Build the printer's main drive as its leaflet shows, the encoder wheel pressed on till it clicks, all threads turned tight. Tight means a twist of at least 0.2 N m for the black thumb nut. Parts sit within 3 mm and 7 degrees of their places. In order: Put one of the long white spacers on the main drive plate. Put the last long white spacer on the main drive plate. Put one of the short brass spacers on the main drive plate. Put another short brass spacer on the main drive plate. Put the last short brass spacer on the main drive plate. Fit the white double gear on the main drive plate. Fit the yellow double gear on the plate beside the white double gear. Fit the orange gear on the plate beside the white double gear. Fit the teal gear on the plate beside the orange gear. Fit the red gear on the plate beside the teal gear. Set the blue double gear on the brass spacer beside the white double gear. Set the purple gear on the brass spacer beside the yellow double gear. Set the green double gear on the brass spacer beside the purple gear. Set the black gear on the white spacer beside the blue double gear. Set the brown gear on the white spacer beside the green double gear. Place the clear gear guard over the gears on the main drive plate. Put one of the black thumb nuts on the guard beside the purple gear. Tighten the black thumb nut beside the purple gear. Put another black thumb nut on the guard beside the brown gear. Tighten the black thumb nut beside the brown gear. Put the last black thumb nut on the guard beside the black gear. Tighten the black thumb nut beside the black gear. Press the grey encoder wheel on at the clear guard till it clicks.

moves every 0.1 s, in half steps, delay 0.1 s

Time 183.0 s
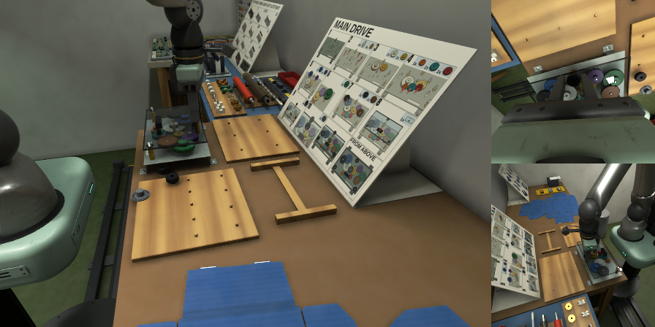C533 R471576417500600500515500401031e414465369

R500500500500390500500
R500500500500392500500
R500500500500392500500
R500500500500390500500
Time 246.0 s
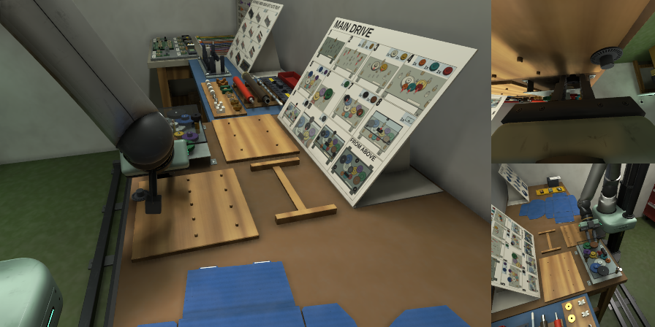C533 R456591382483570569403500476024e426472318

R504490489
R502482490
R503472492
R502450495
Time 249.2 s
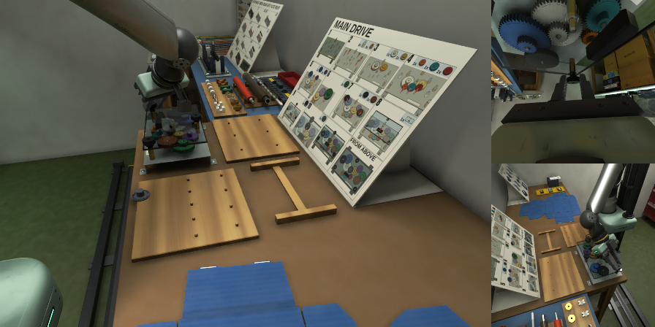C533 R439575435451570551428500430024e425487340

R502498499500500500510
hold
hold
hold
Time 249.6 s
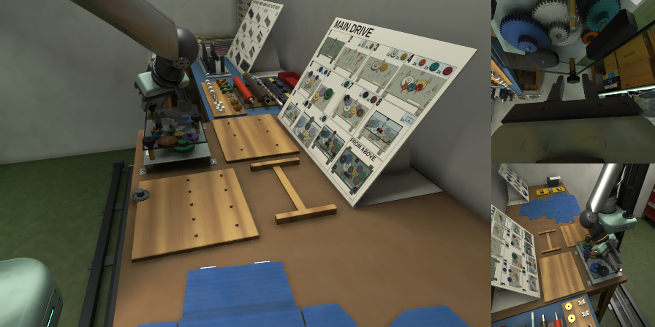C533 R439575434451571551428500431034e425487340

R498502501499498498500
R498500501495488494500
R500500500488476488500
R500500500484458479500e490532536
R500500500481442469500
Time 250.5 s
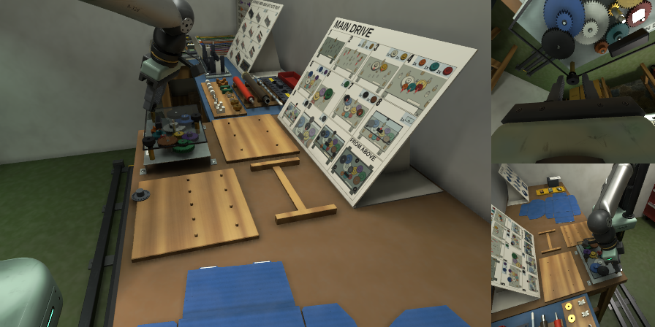C533 R439575434461592510478501402034e421498351

R500502500502434457500
R498502501506442462500e449492495
R500502500507456472500
R500500500505472482500
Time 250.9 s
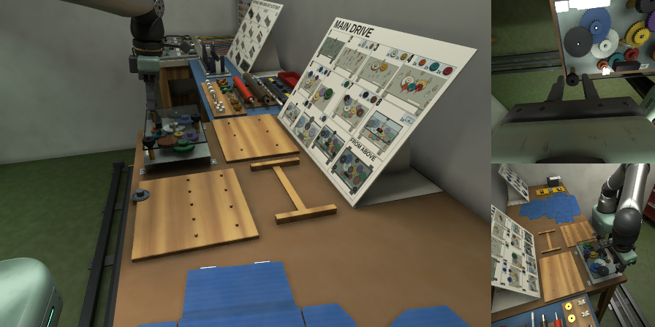C533 R439575435492600498528501404034e412500353

R503500501503488492500
hold
hold
hold
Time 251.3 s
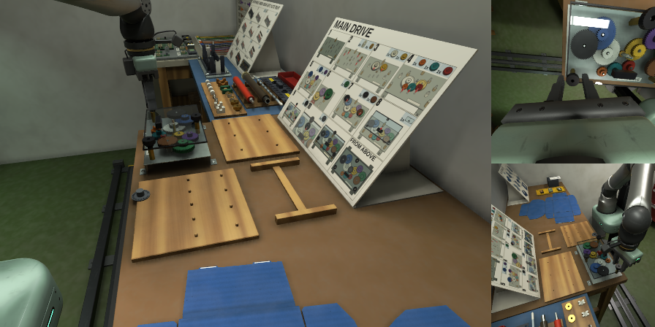C533 R439575435500600500541500409034e409498351

hold
R500500500500500500486
hold
R502500499
hold
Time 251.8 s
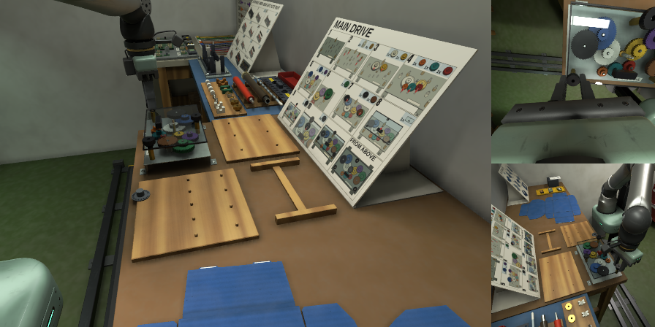C533 R439575435500600500541500409025e409498351

R502500499500506500500
R502500499500542500500
R502502499500580500500
R502502499500596500500
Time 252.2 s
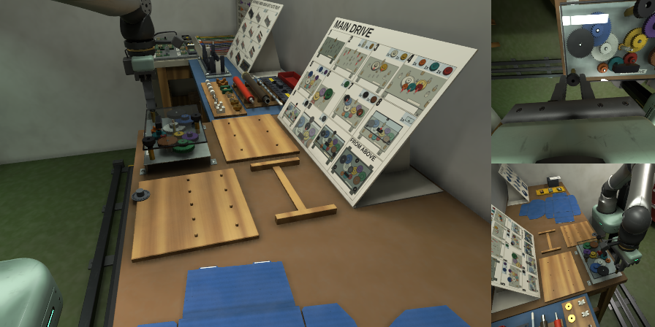C533 R439575435500600500520500402025e408499352

R502502499499598498500
R502502499497598499500e474516510
R502502499498598501500
R502502499500598500500
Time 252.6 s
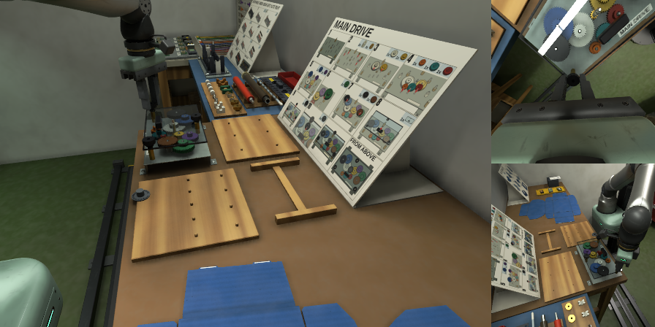C533 R439575435500600500457500410025e404501353

R502502499500598500500
R502502499498600501500
R502502499498592501510
R502502499500556500507
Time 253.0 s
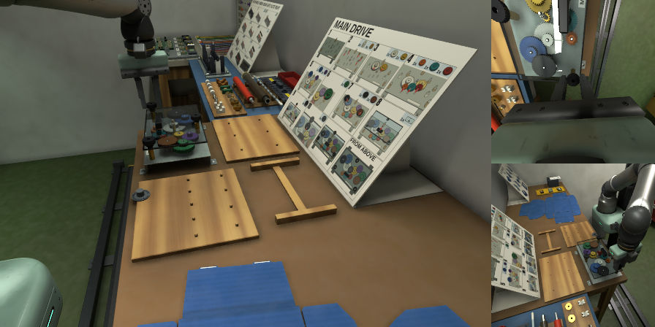C533 R439575435500600501404500472027e400503354

R498502501500512500500
R498500501500458500500e502500499
R500500500499412498500
R499498498500394500500
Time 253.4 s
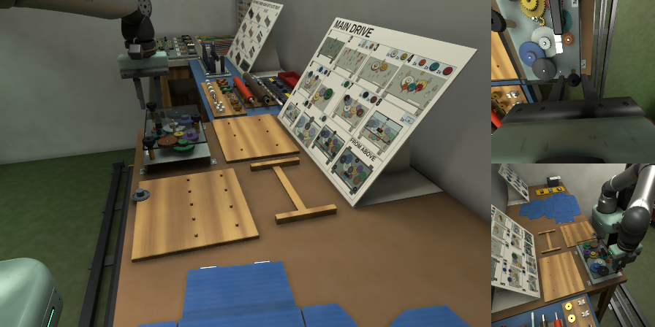C533 R439576435500600500406500465032e399504355

R500498500500392500500
R500500500500390500500
R498500501500390500500
R502500499500392500500e517490494
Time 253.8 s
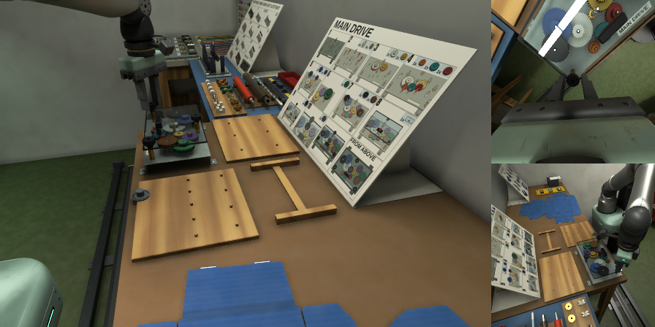C533 R439576435500600500464500407032e404501353

R500500500500392500500
R498500501500390500500
R502500499500390500500
R500500500500392500500
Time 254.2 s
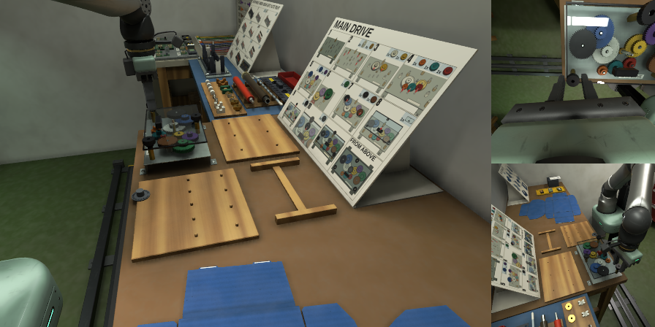C533 R439576435500600500545500411032e409498352

R500500500500392500500e519494493
R500500500500392500500
R500500500500390500500
R502498499500390500500
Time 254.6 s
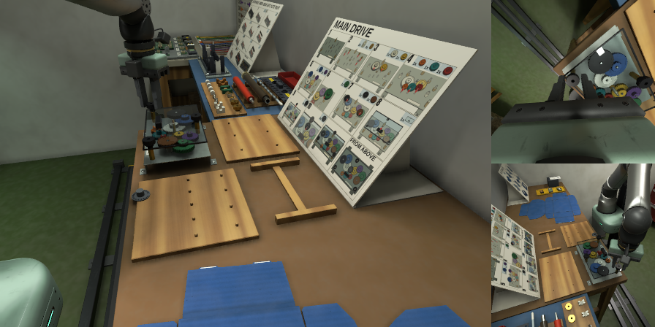C533 R439576435500600500593500463032e414497350

R500498500500390500500
R500500500500392500500e518496496
R500502500501392502500
R498500501501392502500
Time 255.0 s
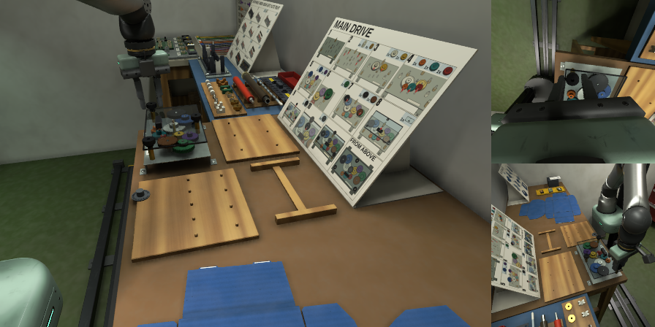C533 R439576435500600500584500554032e419496349

R502500499502392499500
R500500500502390499500
R500500500500390500500
R500500500500390500500e517502499
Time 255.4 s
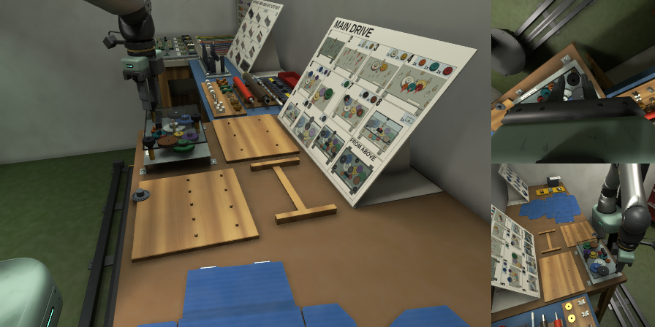C533 R439576435500600500516500599032e425495348

R500500500500392500500
R500500500502392499500
R502500499502400499500
R500498500500438500500
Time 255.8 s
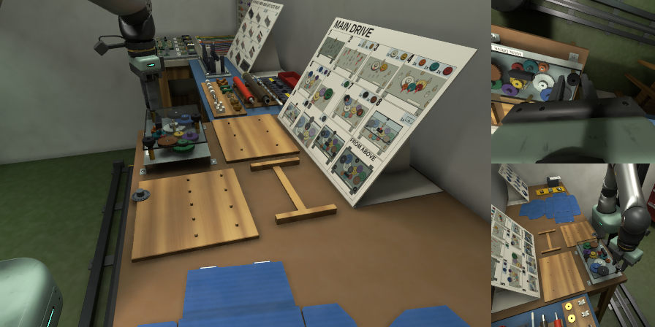C533 R439576435500600501438500579032e429495347

R500500500500478500500
R498502501
hold
hold
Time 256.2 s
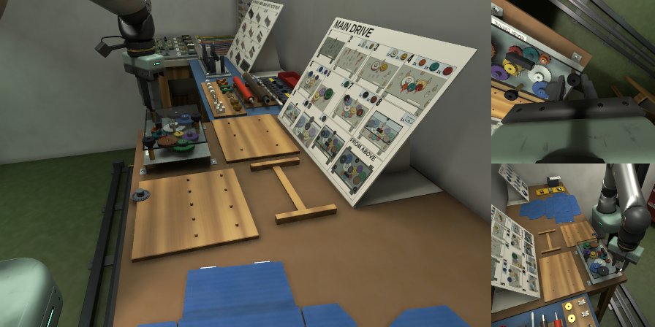C533 R439576435500600501425500566032e431496347

hold
R500500500500500500489
hold
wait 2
R502500499500526500500
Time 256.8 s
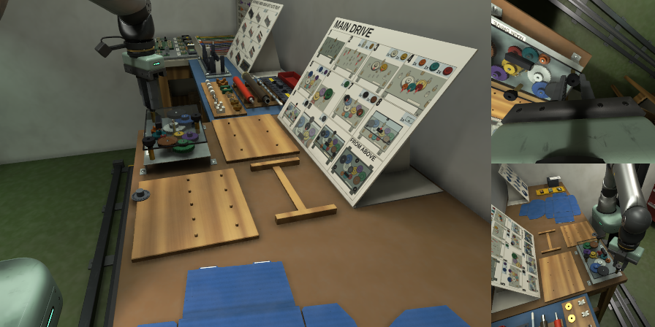C533 R439576435500600501425499566024e431496347

R502500499498570501500
R502500499498600501500
R502500499500610500500
R502500499499610498500e469498505
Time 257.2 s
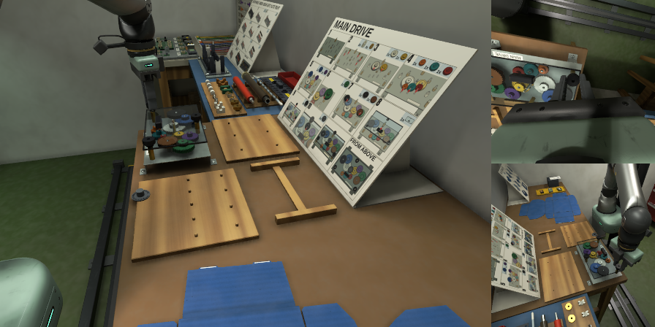C533 R439576435499600500461499592024e429495347

R502500499497610499500
R502500499498610501500
R502500499500608500500
R502500499499608498500
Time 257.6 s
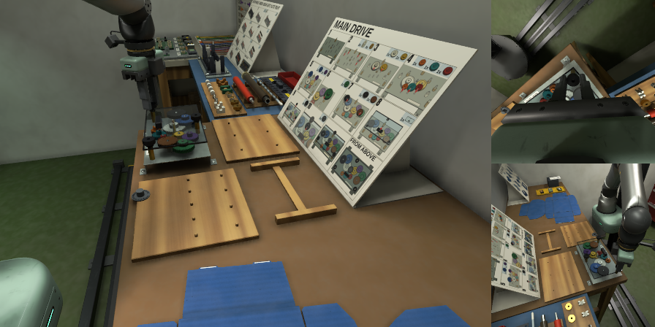C533 R439576435500600501543500590024e423495348

R502500499498610501500e470506507
R502500499498610501500
R502500499498608501500
R502502499498608501500
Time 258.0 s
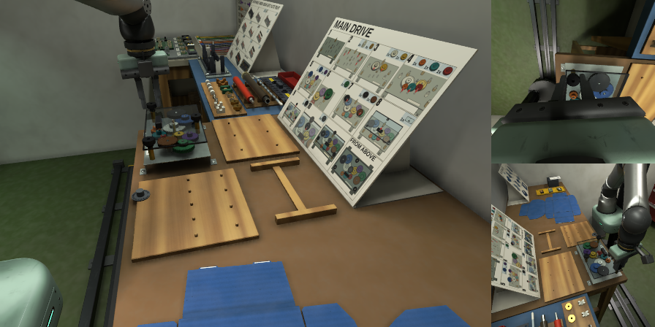C533 R439576435500600501596500529024e417496349

R502502499498610501500
R502502499498610501500
R502502499498610501500
R502502499500608500500e471510509
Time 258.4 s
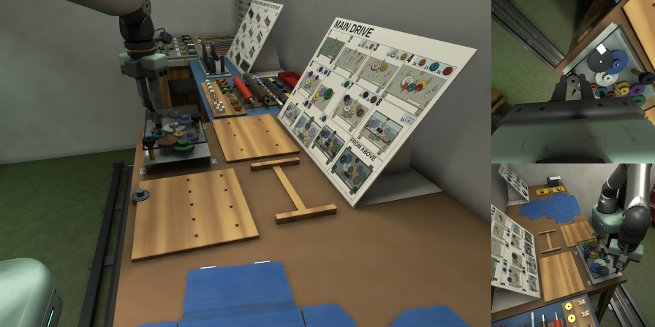C533 R439576435500600500585500448024e413497350

R502502499500608500500
R502502499498610501500
R502502499498610501500
R502502499500608500500
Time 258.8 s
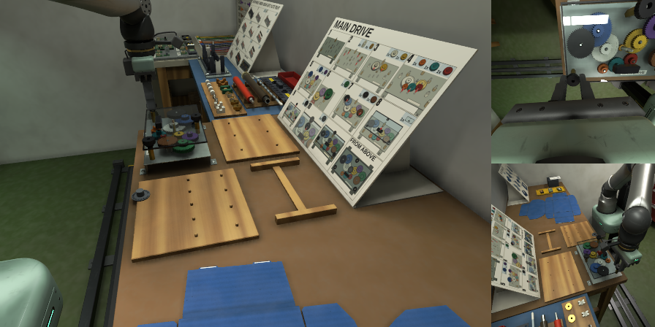C533 R439576435500600500519500402024e408499352

R502502499499610498500
R502502499498610501500e474516510
R502502499500608500500
R502502499497608499500
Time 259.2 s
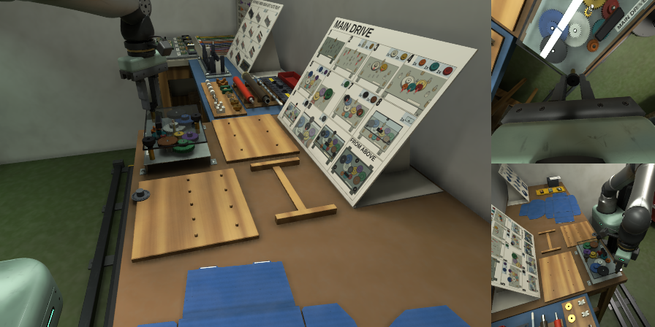C533 R439576435499600501439500421024e403501353

R502502499498610501500
R502502499500586500510
R502502499499540498507
hold
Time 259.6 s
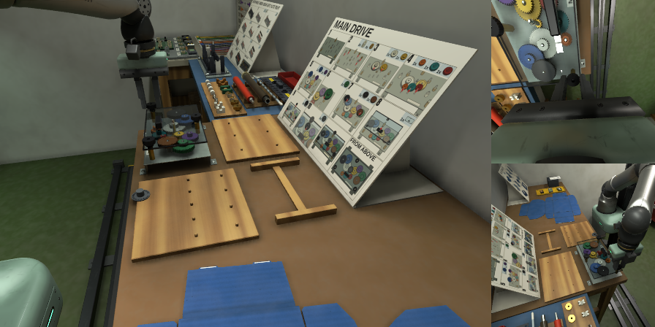C533 R439576435500600501402500479024e399504355

hold
R498500501500474500500
R498500501500430500500
R500500500500400500500e515490495
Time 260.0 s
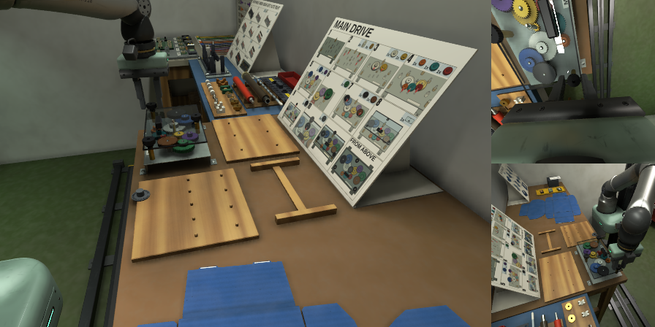C533 R439576435501600500402501481031e399504355

R500500500500392500500
R500500500500390500500
R502498499500390500500
R500500500500392500500
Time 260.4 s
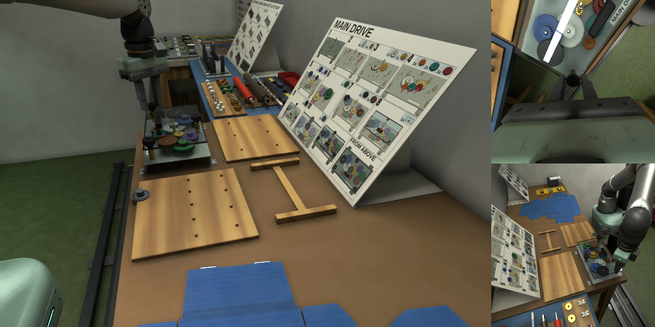C533 R439576435500600500445500416031e403501353

R498500501500392500500e517490494
R500498500500390500500
R500500500500390500500
R502500499500392500500
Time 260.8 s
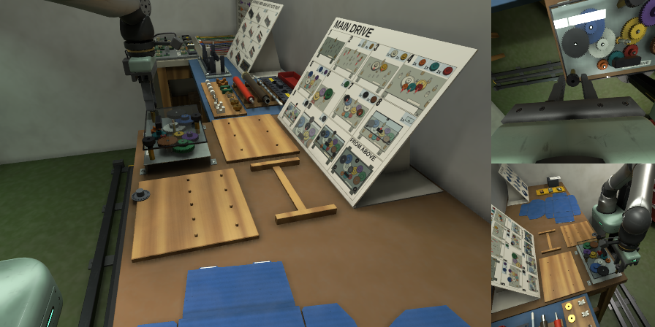C533 R439576435500600500515500401031e408499352

R500498500500392500500
R500500500500390500500e520494495
R500500500500390500500
R498500501500392500500
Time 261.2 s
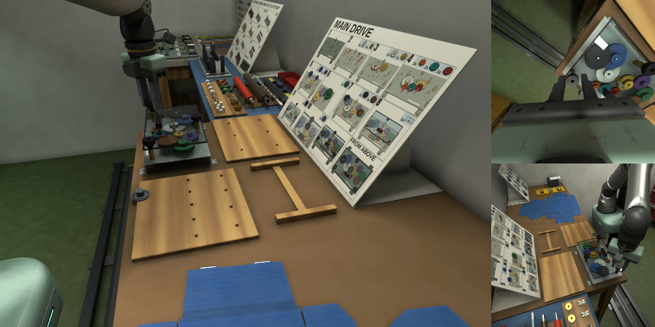C533 R439576435500600500589500454031e413497350

R500498500500392500500
R500498500500390500500
R500500500500390500500e519498493
R500500500500392500500
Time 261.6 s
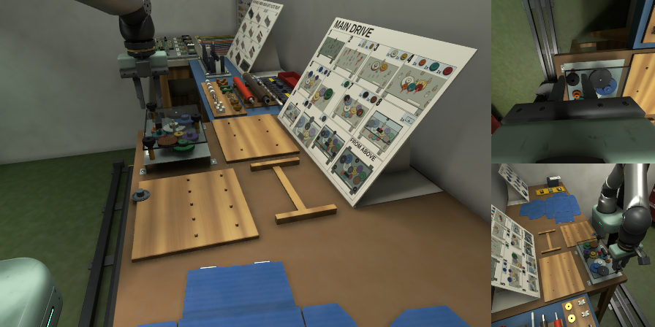C533 R439576435500600500593500535031e419496349

R500500500500392500500
R502500499502392499500
R500500500502390499500
R500500500500390500500e519500498
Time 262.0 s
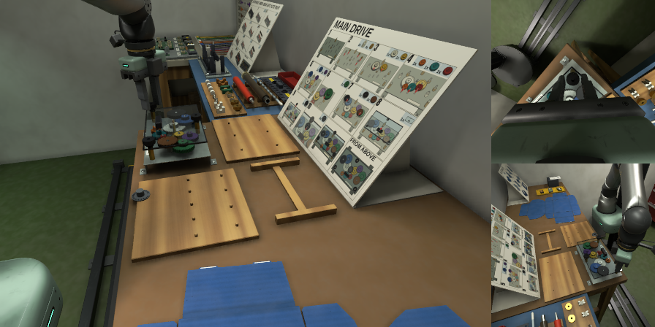C533 R439576435500600500536500593031e424495348

R500500500500392500500
R500500500500392500500
R502500499500390500500
R500500500500416500500
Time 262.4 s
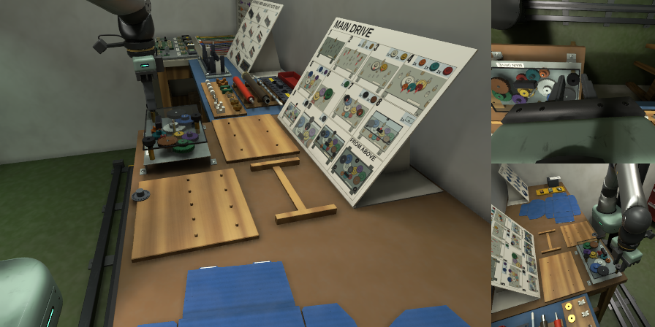C533 R439576435500600500455500589031e429495347

R500500500500462500500
R500500500500490500500
R500500500
hold
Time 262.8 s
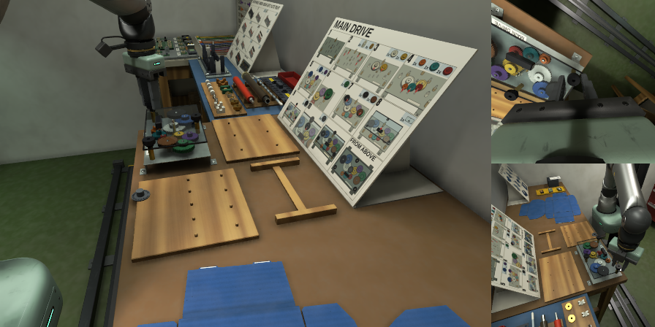C533 R439576435500600500425500566031e431496347

R500500500500502500490
hold
hold
R502500499500500500500
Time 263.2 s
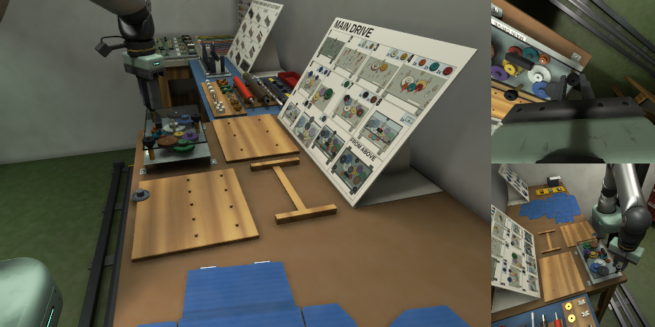C533 R439576435500600500425500566025e431496347

R502500499500524500500
R502500499500570500500
R502500499500600500500
R502500499500610500500e471498505
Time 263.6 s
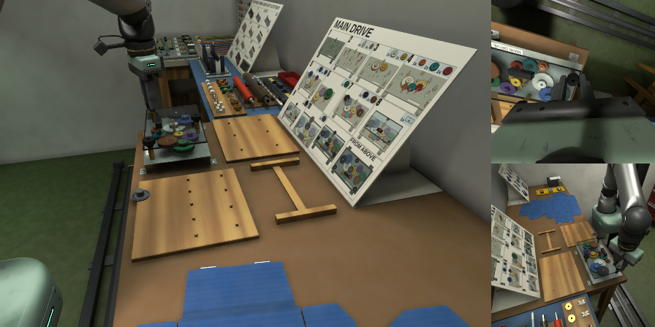C533 R439576435500600500452500587025e430496347

R502500499500610500500
R502500499500610500500
R502500499498610501500
R502502499498610501500
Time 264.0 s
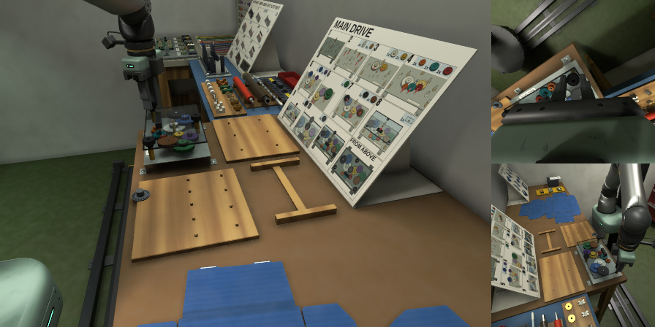C533 R439576435500600501533499594025e424495348

R502502499500608500500e470502507
R502502499498608501500
R502502499498610501500
R502502499498610501500
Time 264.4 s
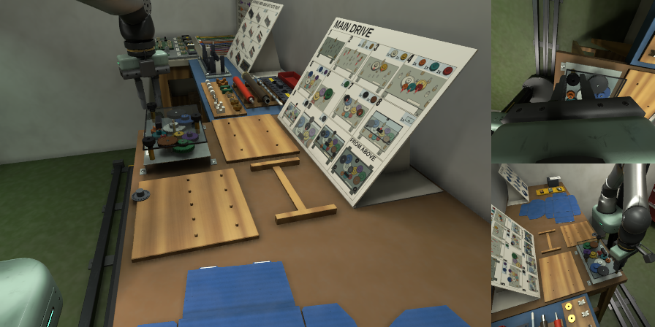C533 R439576435500600501592500539025e419496349

R502502499498610501500
R502502499498610501500
R502502499500610500500e471508509
R502502499500608500500
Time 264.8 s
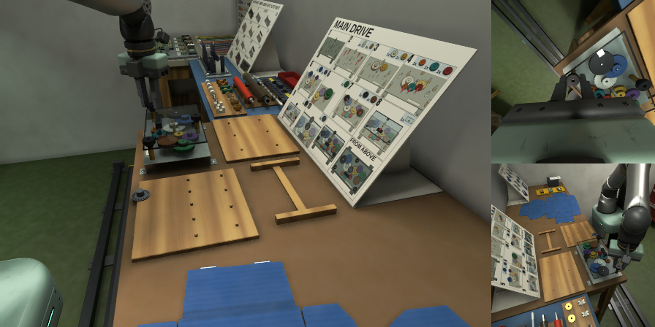C533 R439576435500600501590501457025e414496350

R502502499498608501500
R502502499498610501500
R502502499499610498500
R502502499499608498500
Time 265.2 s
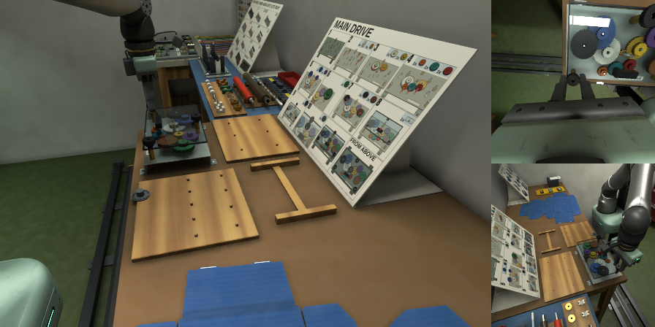C533 R439576435499600501539501408025e409498351

R502502499498608501500e474514510
R502502499498610501500
R502502499497610499500
R502502499497610499500
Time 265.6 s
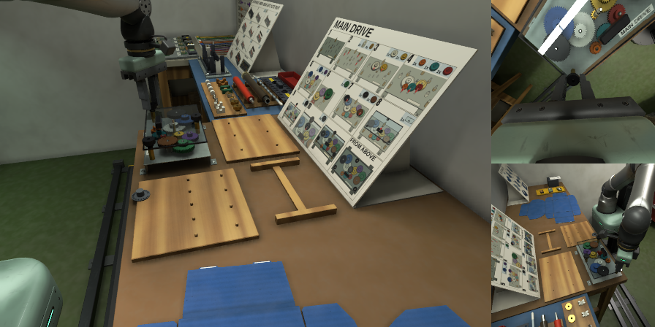C533 R439576435500600501457500409025e404501353

R502502499500608500500
R502502499500608500500
R502502499498584501510e482518508
R502502499498540501507
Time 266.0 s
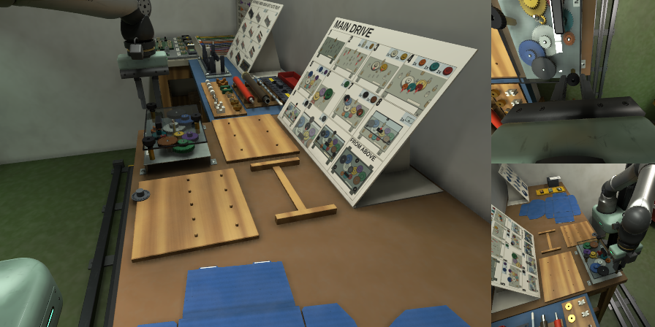C533 R439576435500600501402500478030e400503354

R498502501500510500500
hold
R500500500499474498500
R500500500499430498500
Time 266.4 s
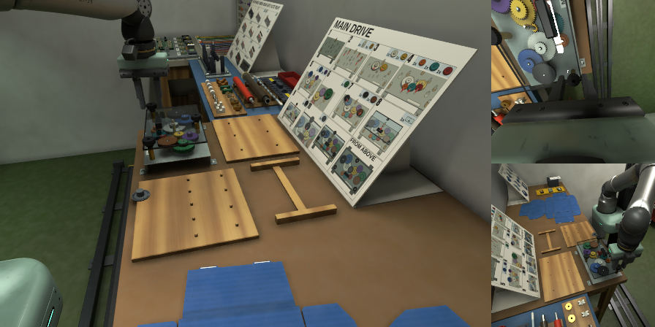C533 R439576435500600500401500486032e398505355

R500500500500400500500
R500500500500392500500
R500500500500392500500
R499498498500390500500e519488493
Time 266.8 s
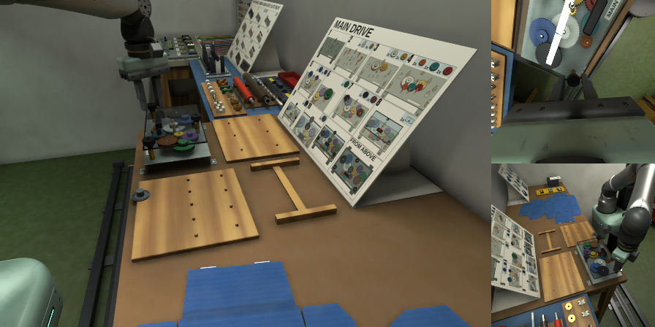C533 R439576435500600500436500423032e402502354

R500498500500390500500
R498500501500392500500
R502500499501392502500
R500500500500390500500
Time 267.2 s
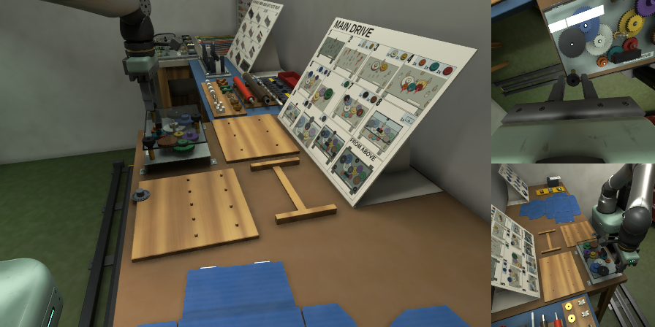C533 R439576435500600500515500401032e407499352

R500500500500390500500e517492494
R500500500500392500500
R500500500500392500500
R500500500500392500500
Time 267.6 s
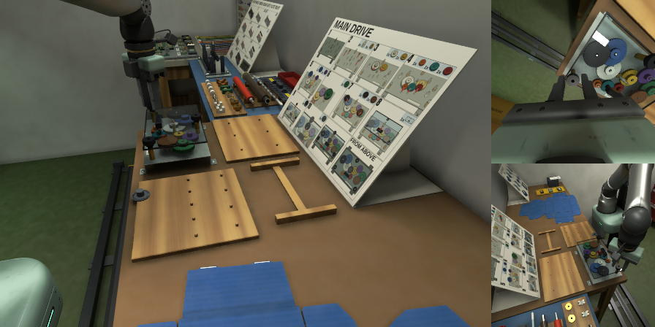C533 R439576435500600500577500437032e411497351

R500500500500392500500
R500500500500392500500
R500498500500390500500e517496494
R500500500500390500500
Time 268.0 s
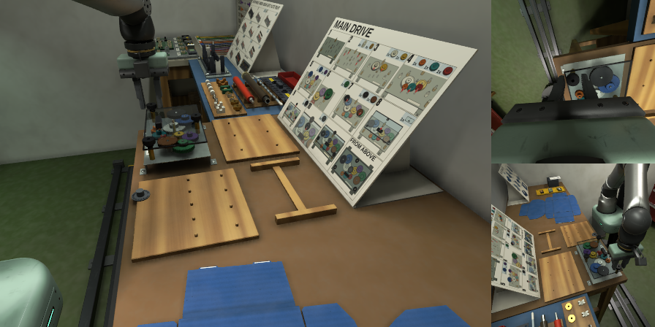C533 R439576435500600500597500525032e417496350

R500500500500392500500
R502500499500392500500
R500500500500392500500
R500500500500390500500
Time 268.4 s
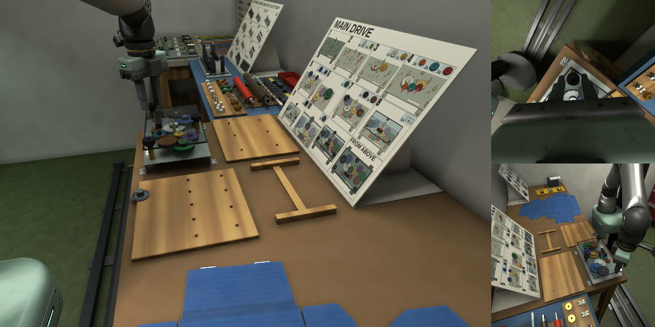C533 R439576435500600500546500589032e422495348

R500500500501390502500e520500495
R500500500501392502500
R500500500502392499500
R502500499502392499500
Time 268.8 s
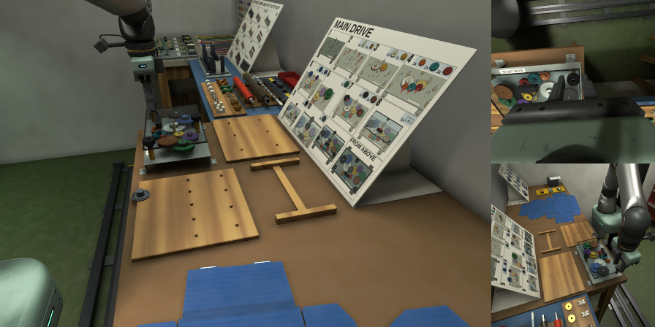C533 R439576435500600500465500594032e427496348

R500500500500416500500
R500502500500460500500
hold
R500498500500500500500
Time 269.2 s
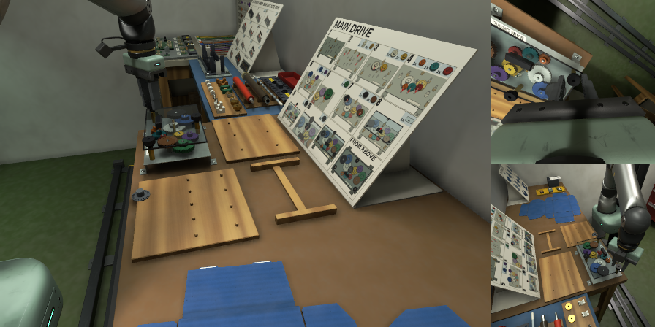C533 R439576435500600500425500566032e431496347

hold
hold
R500500500500500500489
hold
